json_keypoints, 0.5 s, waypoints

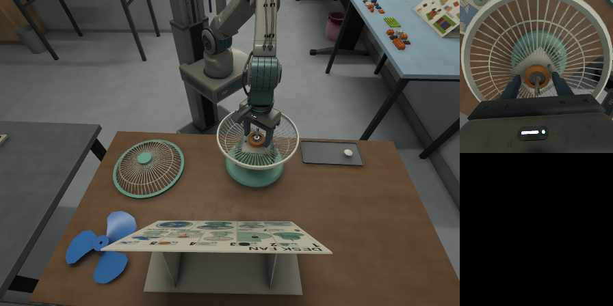R 582 -284 908, 0 0 -100, -99 -13 0, 66. Base. Camera 874 -643 1430, -46 39 -79, 68 74 -3
{"arm": {"points": [582.0, -284.3, 1027.9, 624.8, -278.8, 907.9, 539.6, -289.8, 907.8]}, "base": [0.0, 0.0, 0.000]}

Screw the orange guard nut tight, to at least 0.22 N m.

{"arm": {"points": [581.3, -284.1, 1028.0, 616.3, -279.5, 908.1, 546.9, -288.6, 907.9]}}
